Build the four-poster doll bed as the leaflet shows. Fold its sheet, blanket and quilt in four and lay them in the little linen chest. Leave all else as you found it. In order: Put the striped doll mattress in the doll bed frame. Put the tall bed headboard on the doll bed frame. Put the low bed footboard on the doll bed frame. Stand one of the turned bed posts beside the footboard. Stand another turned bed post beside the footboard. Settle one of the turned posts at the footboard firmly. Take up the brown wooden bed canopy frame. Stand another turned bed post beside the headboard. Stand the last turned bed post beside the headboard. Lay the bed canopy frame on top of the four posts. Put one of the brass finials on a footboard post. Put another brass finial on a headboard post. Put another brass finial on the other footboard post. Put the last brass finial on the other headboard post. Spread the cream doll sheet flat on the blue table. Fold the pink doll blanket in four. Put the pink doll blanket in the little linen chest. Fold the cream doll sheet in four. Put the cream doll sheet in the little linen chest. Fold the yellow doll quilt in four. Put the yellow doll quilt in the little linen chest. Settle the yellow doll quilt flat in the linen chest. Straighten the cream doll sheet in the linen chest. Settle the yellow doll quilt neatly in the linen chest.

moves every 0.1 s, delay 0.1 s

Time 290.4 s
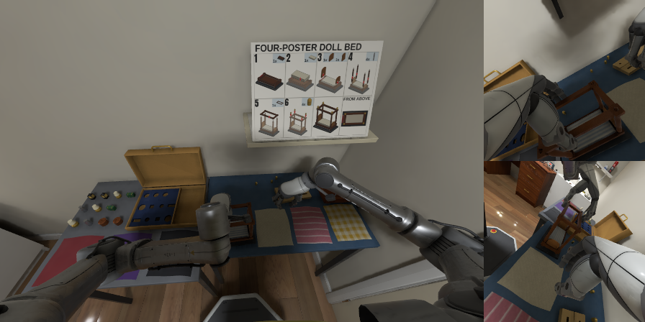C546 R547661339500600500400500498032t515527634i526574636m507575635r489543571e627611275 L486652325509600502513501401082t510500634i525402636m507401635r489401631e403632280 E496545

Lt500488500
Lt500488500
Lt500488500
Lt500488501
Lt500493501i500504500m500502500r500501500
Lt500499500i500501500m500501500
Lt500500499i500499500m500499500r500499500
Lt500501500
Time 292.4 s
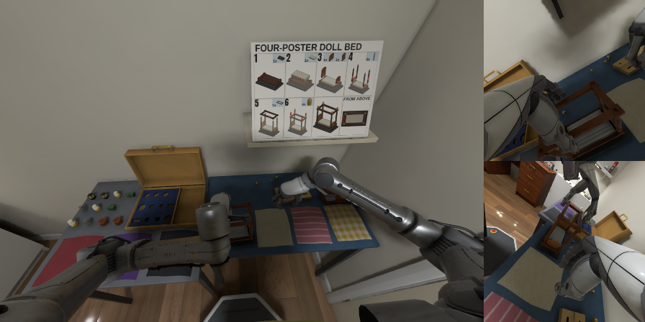C546 R547661339500600500400500498032t515527634i526574636m507575635r489543571e627611275 L486652324509600502513501401096t509505633i525393636m507393635r489392632e404632280 E496545

L499476501500502501500
L497476503500504501500t500497500i500501500r500501500
L494482506500509501500t500497501r500503500
L492491509500514502500t500492501i499504500m500502500r500505500e477481510
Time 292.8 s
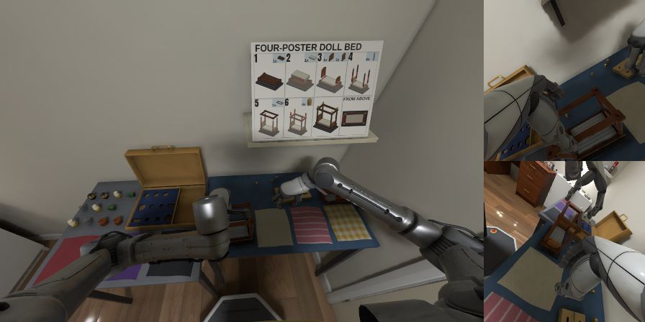C546 R547661339500600500400500498032t515527634i526574636m507575635r489543571e627611275 L485643325508600501509501400093t510503634i525394636m507393635r489393632e403629285 E496545

L490496511500517502500t500497500i500502500m500503500r500502500
R498500499 L489498512500517502500t500498500i500504500m500505500r500503500
R497506502 L489498512500517502500t500499500i500504500m500505500r500504500
R495513506501501500500 L489498512501518502500i500501500m499500500r500505500
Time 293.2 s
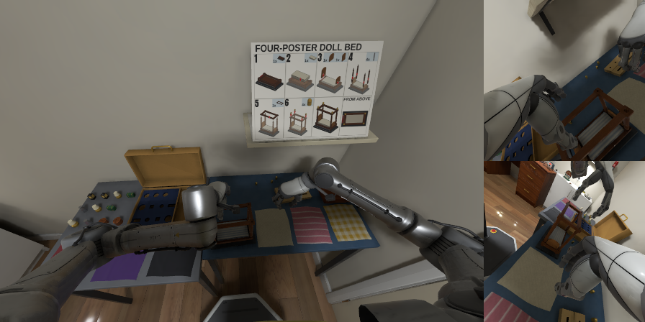C546 R547661339500600500400500498032t515527634i526574636m507575635r489543571e627611275 L482642330505600500486500401085t510499634i525398636m507398635r489397631e393620287 E496545

R492520510502502500500 L490498512501518502500t500493500i500502500m500501500r500504500
R490524513503502500500 L490499512500517501500t500500499m500503500r500501500
R489522517503502500500 L490500512500517501500t500498500i500504500m500505500r500504500
R487518522503502500500 L490502511500517502500t501497500i500504500m500505500r500505500
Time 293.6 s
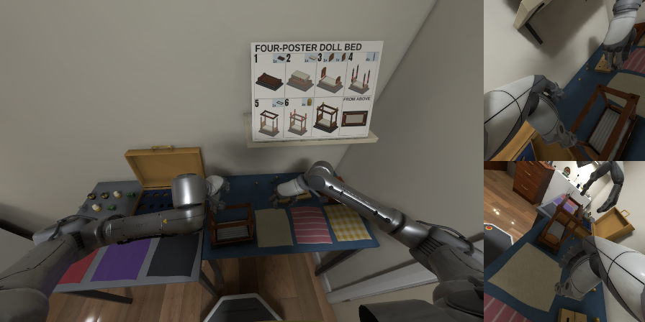C546 R544670344500600502400500501032t515527634i526574636m507575635r489543571e621617278 L478641336502600499461500408078t511496634i525401636m506401635r489402631e383612288 E496545

R485512526502502500500 L490503511501518501500i500504500m500505500
R485508529502503500500 L491504511500518500500i500504500m500505500r500504500e481477502
R485504530502503500500 L491504510500518500500t501497500i500504500m500505500r500503500e483477503
R485503529502502500500 L491505510500517500500t501497500i500504500m500505500r500504500e486479503
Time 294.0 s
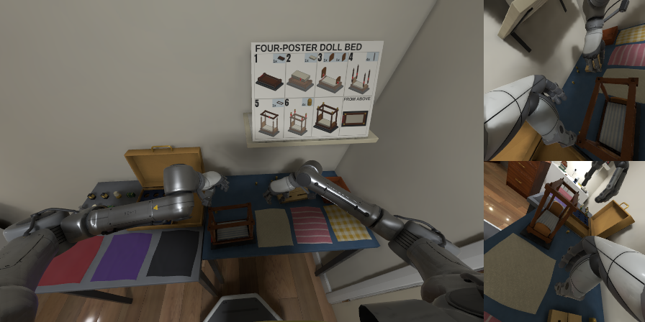C546 R538675355500600504400500504032t515527634i526574636m507575635r489543571e613619285 L475643340500600499439499421069t512492634i525406636m506407635r489408631e376602289 E496545

R485503530502502500500 L492506510500517499500t501496500i500504500m500504500r500503500e488480502
R486503530503502500500m500499500 L492507509500517499500t501496500i500504500m500505500r500504500
R486503530503502500500 L492508509500517500500t501496500i500504500r500504500
R485504529502502499500 L492508509500518500500t501496500i500505500m500504500r500504500
